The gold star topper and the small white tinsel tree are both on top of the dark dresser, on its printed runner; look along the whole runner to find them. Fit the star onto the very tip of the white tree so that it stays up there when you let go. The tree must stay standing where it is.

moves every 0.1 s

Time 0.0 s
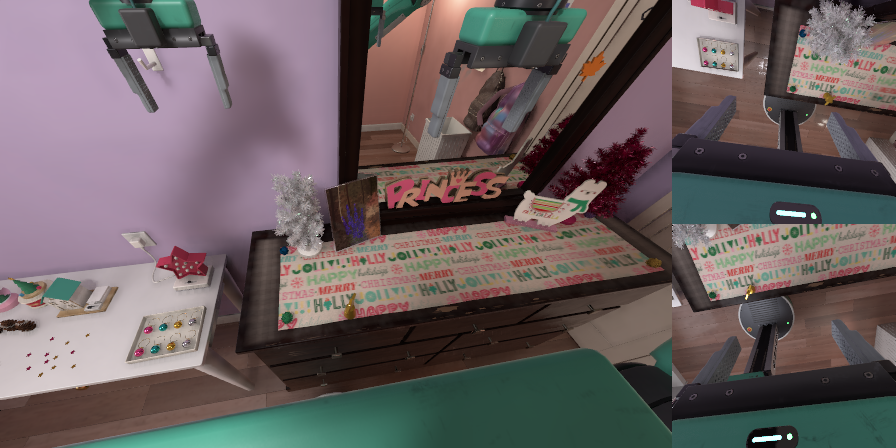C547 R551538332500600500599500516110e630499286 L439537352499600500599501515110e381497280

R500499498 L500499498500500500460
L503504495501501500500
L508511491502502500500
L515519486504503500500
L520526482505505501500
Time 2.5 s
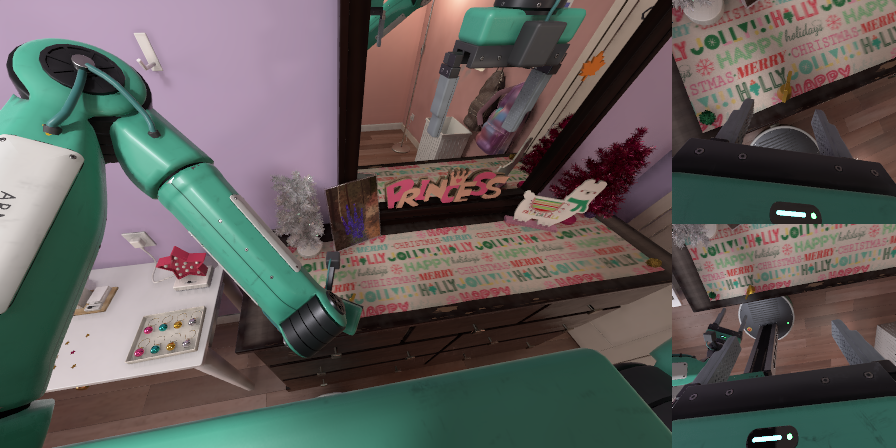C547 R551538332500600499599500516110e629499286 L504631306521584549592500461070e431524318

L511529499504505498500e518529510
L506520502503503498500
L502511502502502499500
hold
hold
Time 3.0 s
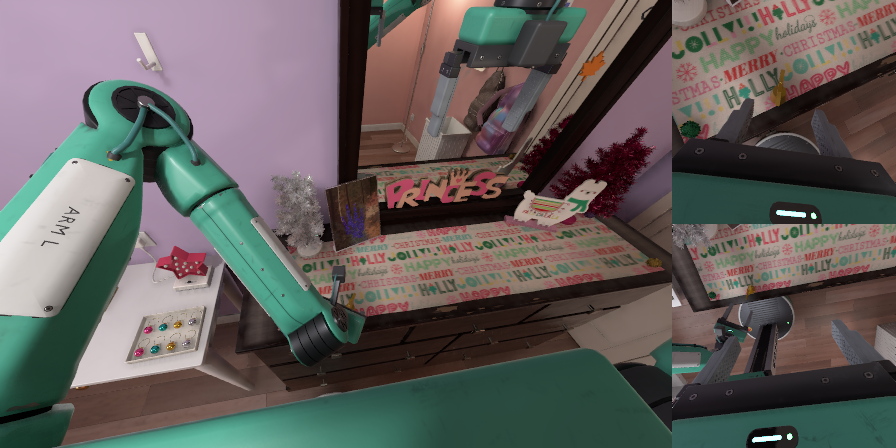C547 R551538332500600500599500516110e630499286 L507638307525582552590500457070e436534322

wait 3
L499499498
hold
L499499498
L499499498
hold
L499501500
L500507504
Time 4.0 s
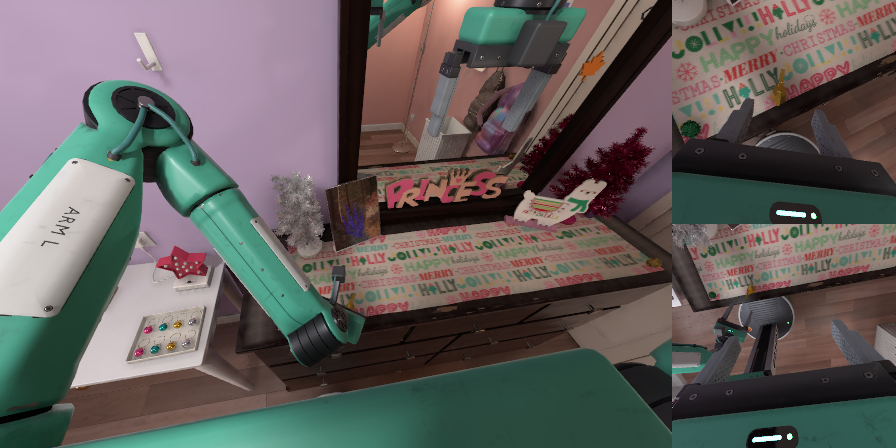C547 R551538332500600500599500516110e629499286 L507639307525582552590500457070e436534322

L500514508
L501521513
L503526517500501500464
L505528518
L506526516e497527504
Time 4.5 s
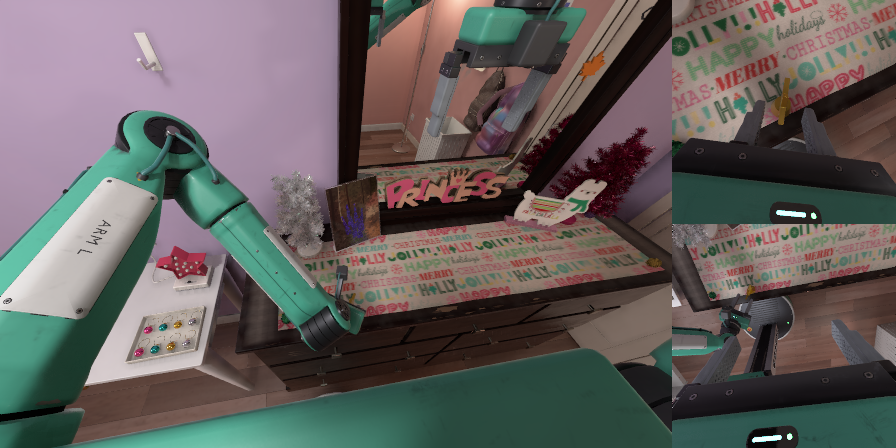C547 R551538332500600499599500516110e629499286 L510652316525582551590500456035e437543323

L506522513e492532503
L504518511e493525502
R498499498 L503513508
L502508504
L501504501
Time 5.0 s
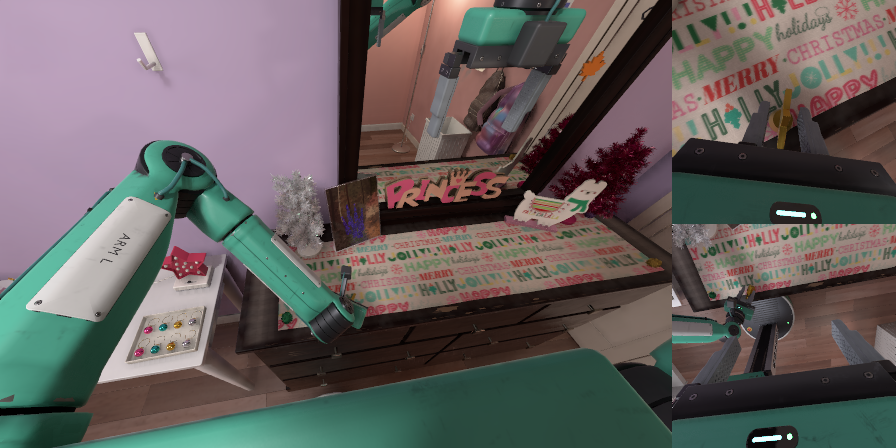C547 R551538332500600500599500516110e630499286 L512660321525582551590500456034e435554325

hold
hold
L499499499501500500466
hold
L499499498500500500500
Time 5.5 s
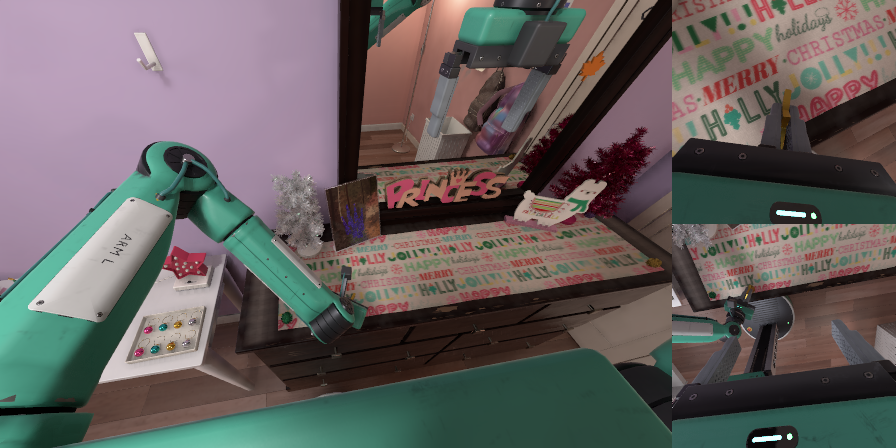C547 R551538332500600500599500516110e630499286 L512661321525582552590500456008e435555325

hold
hold
hold
L499489499
L499478500
L497467501
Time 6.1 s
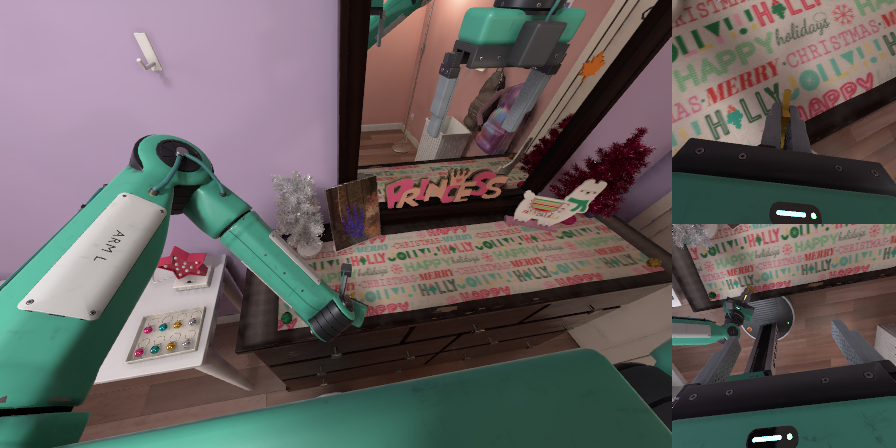C547 R551538332500600499599500516110e629499286 L512656321525582552590500456008e434551324

L495460503
L492454505
L489452508e481453488
L487451511e479451484
L486451513500499500500e476453481
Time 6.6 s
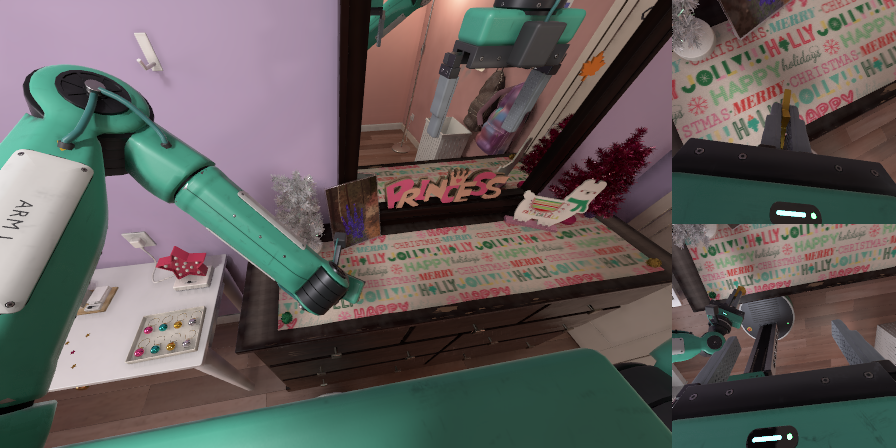C547 R551538332500600499599500516110e630499286 L507632326525582552590500456008e425527319

L485453514e474457478
L483455516e474459475
L482455518e474462473
L481456519500499499500e474465472
L480458521
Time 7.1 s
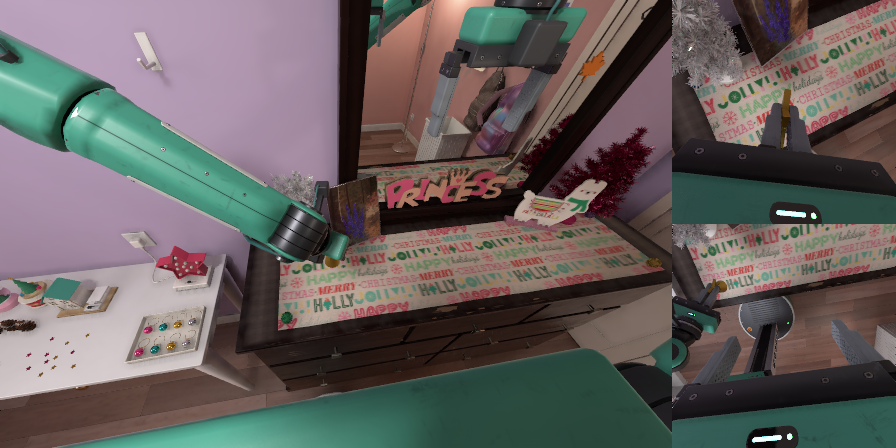C547 R551538332500600499599500516110e630499286 L499607335525582552590500457008e411505305

L479459523
L479460525
L479461526500499500500
L479463528
L479465530e484495485
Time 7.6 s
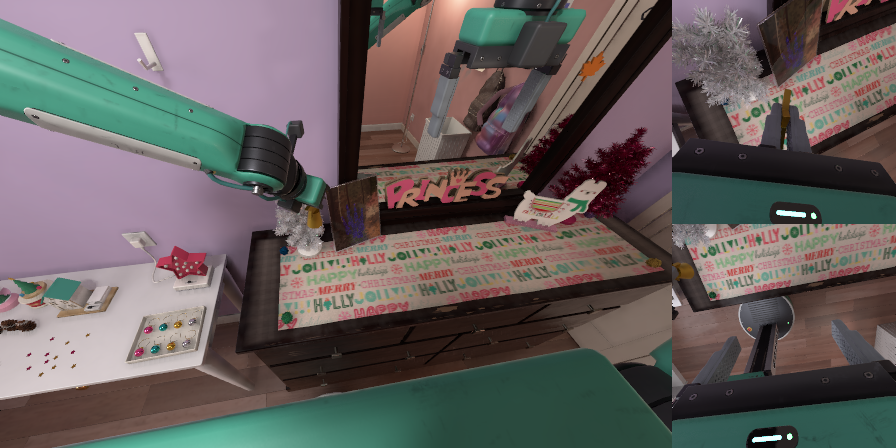C547 R551538332500600500599500516110e630500286 L488586350524582552591500458008e399495291

L479468533e486500490
L479470535501499500500
L480473538
L482478540
L486485538e500512512
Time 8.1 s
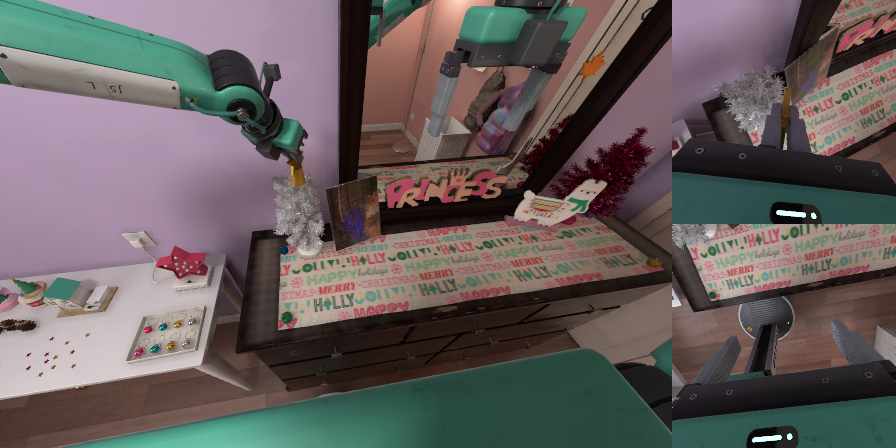C547 R551538332500600500599500516110e630499286 L477571371524582552591500459008e392498290

L491491533
L495496524
L497498516
L498498507500499500500
hold
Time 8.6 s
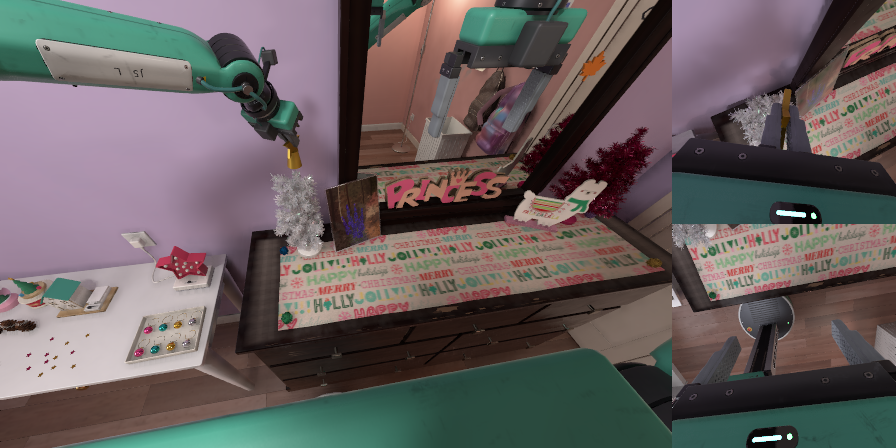C547 R551538332500600499599500516110e630500285 L475569383524582552591500459008e393502294

L499499498
hold
hold
L499501500
L498503501
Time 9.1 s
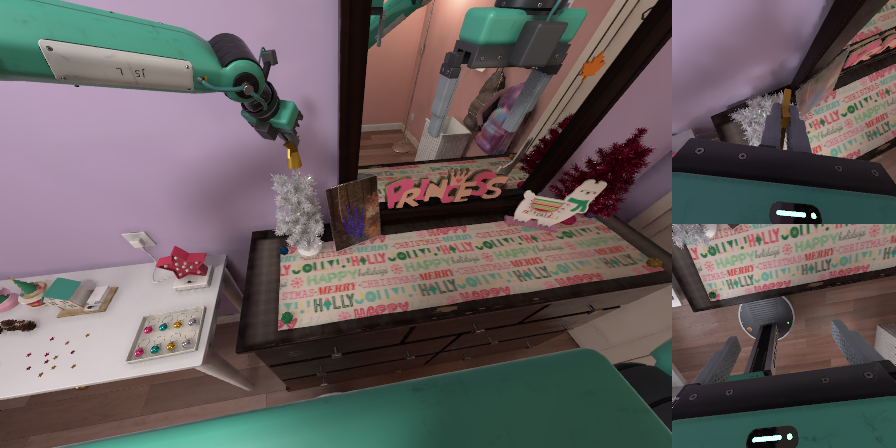C547 R551538332500600500599500516110e630499286 L475569384523582552591500459008e393502294

L498504501
L498503501
L498503501
L498503501
L498504501
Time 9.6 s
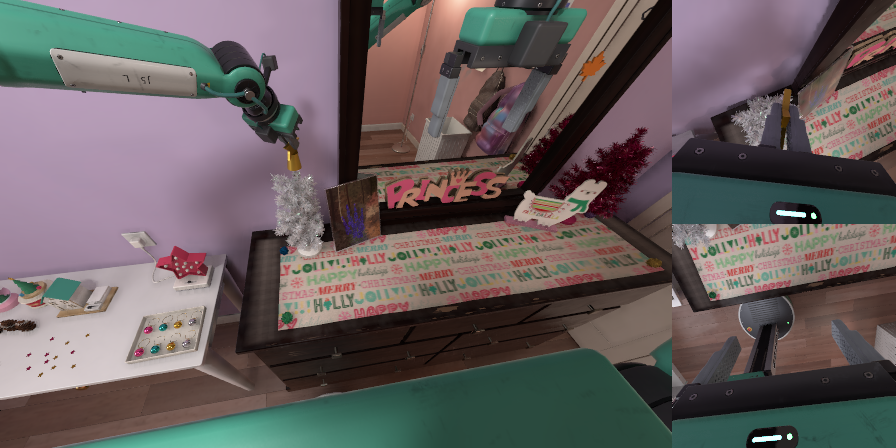C547 R551538332500600500599500516110e630499286 L474572385523582552591500459008e393504295

L498504500
L498504500
L498504500
L499504500
L499504500
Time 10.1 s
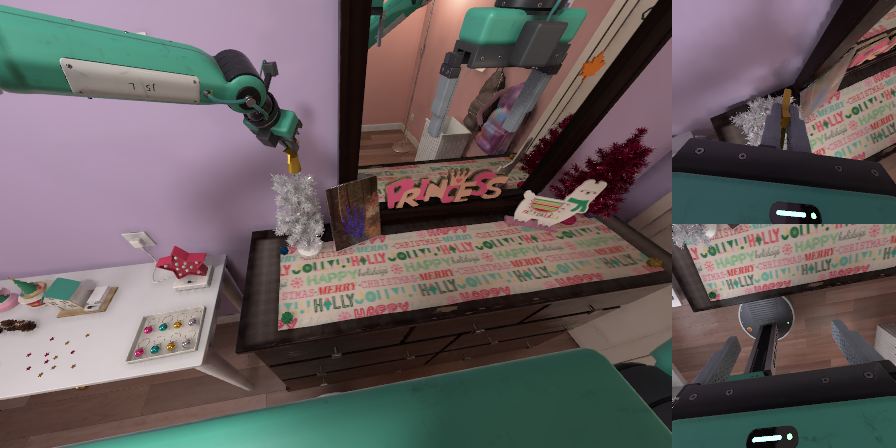C547 R551538332500600500599500516110e630499286 L474575386523582552591500459008e393505296

L499504499
L499504499
L499504499
L499504499
L499504498
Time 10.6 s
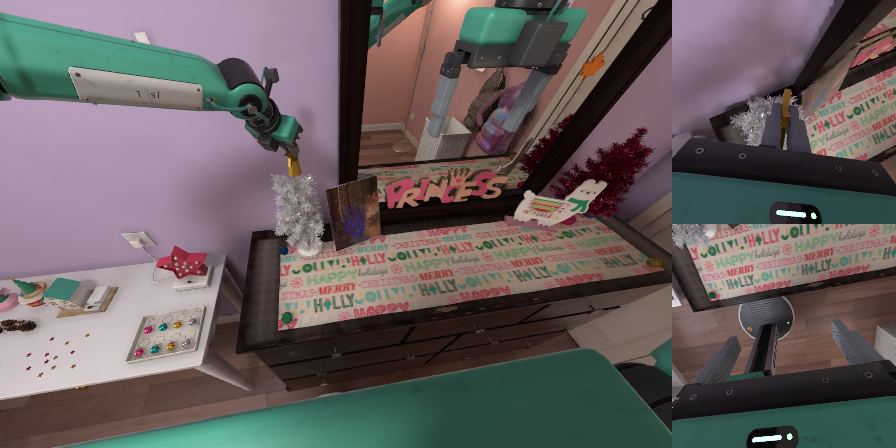C547 R551538332500600500599500516110e630499286 L473577387523582552591500459008e393506297

L499504498e503500502
L499504498
L500504498
L499505499
L499504499
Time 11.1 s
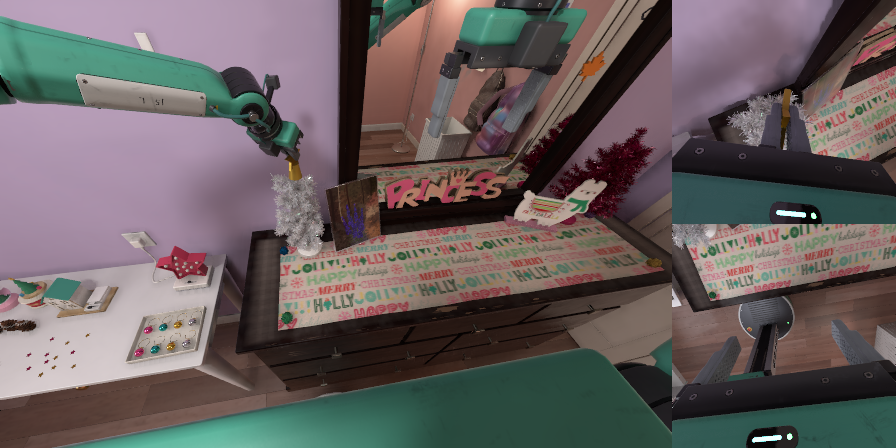C547 R551538332500600500599500516110e630500286 L473580387523582552591500459008e394506298

L499503498
L499503498
L499502498
L499501499
L499501499
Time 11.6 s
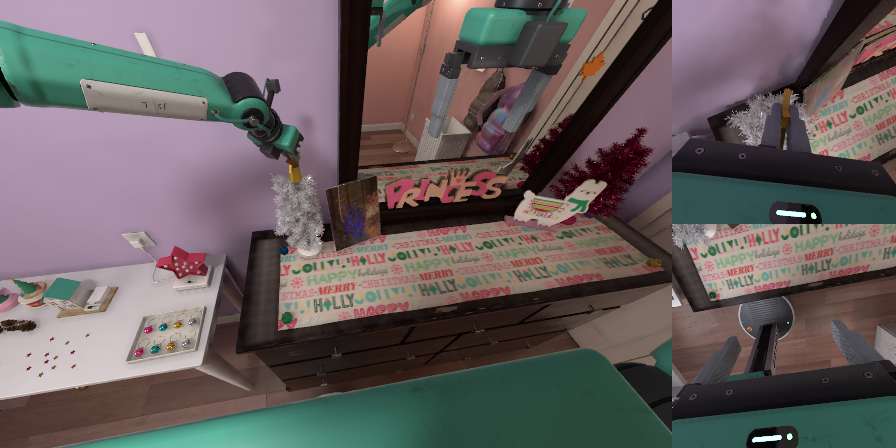C547 R551538332500600500599500516110e630500286 L473582387523582552591500459008e394507298

L500502499
L500502498
L499501498
L499499498
L499499499
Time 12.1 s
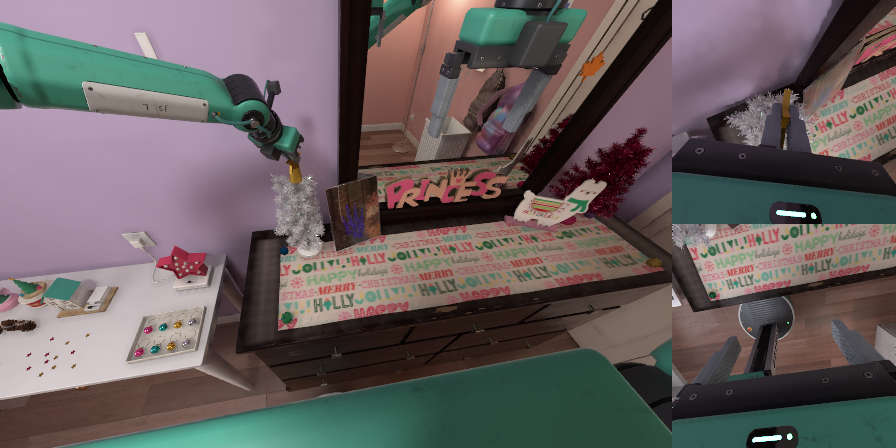C547 R551538332500600500599500516110e630500286 L473583387524582552591500459008e394507298

hold
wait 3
L499499498500500500540
L499499498500500500540
L499499498500500500540
L499499499501500500540
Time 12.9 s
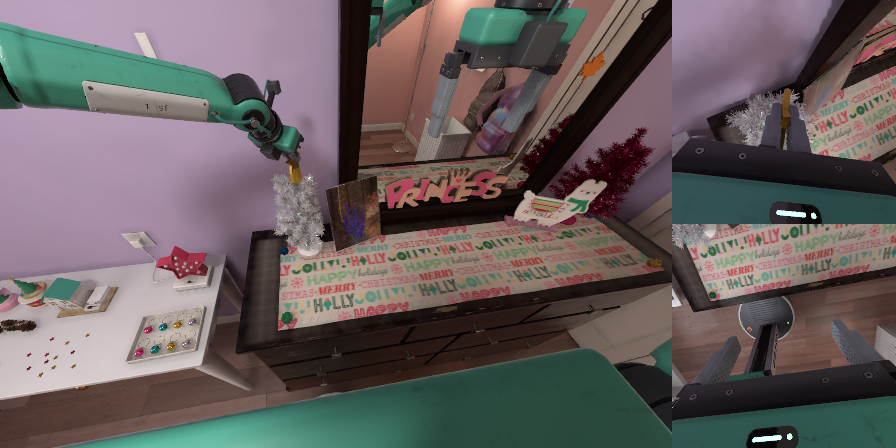C547 R551538332500600499599500516110e630500286 L473583386523582552591500459008e394507298

L499499499501500500540
L499499498500500500533
hold
hold
L499497497
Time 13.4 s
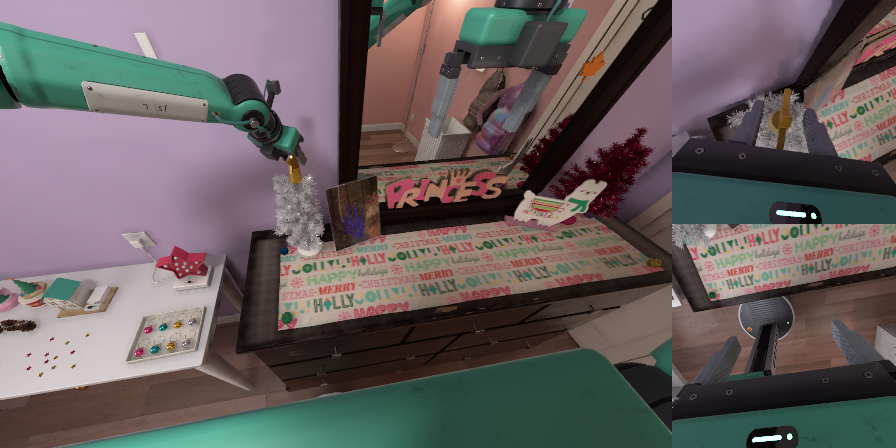C547 R551538332500600500599500516110e630500286 L473583386523582552591500459048e394507298

L497492493
L494486486
L490480478
L486478469
L483480461e478487472
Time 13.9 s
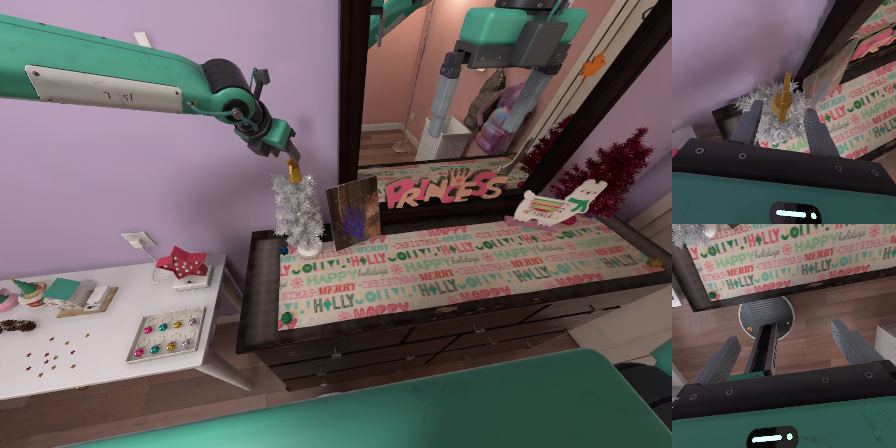C547 R551538332500600499599500516110e630500285 L469575378523582553591500459051e388502290

L482485459e477489471
L483491464e479494475
L487496472
L491499479
L494500486
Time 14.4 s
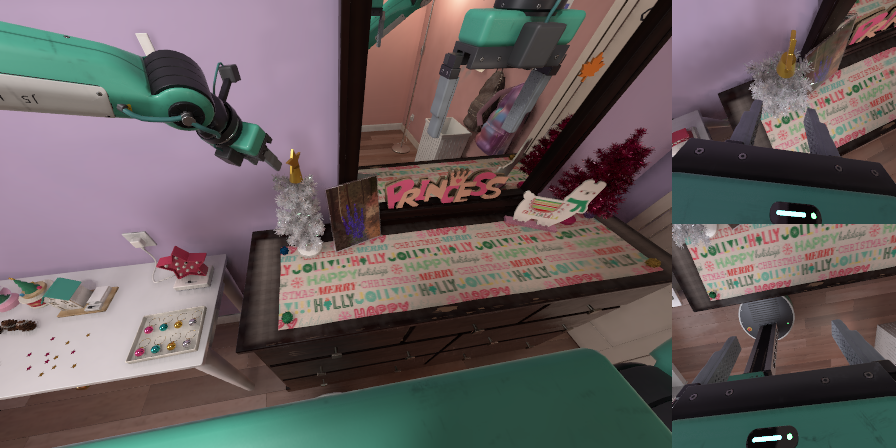C547 R551538332500600500599500516110e630500286 L462571361523582553591500459051e378499278

L497499493
hold
hold
hold
hold
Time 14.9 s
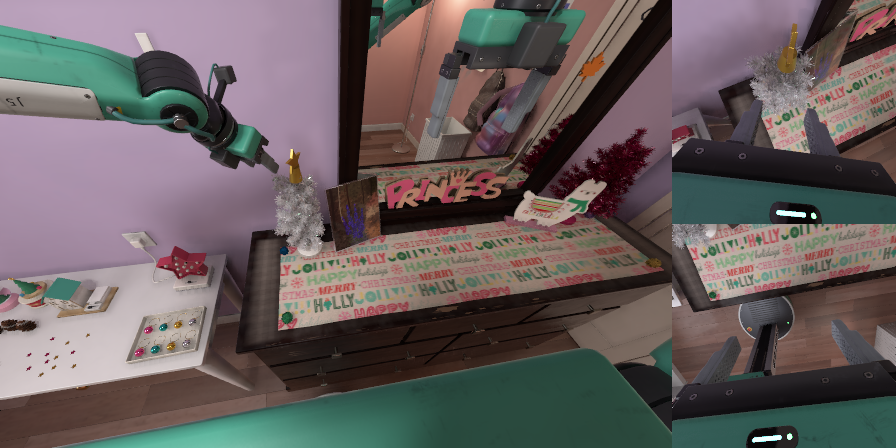C547 R551538332500600499599500516110e630500286 L461570359523582553591500459051e376499276

hold
hold
hold
hold
hold
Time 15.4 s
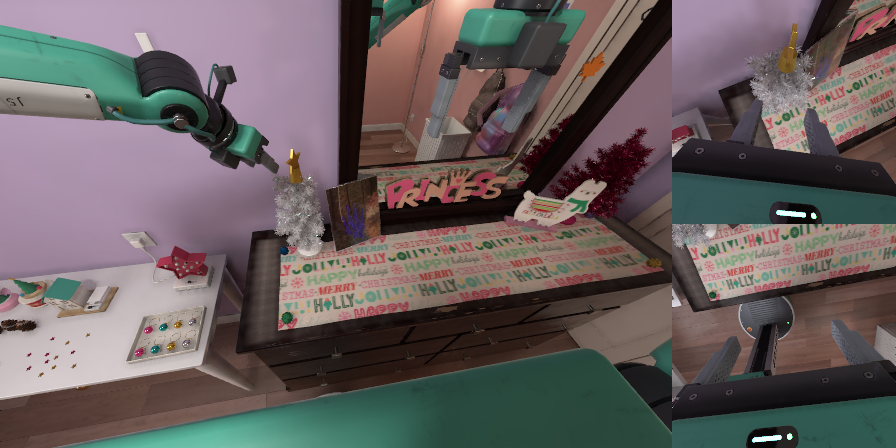C547 R551538332500600500599500516110e630500286 L461570359523582553591500459051e377499276

done
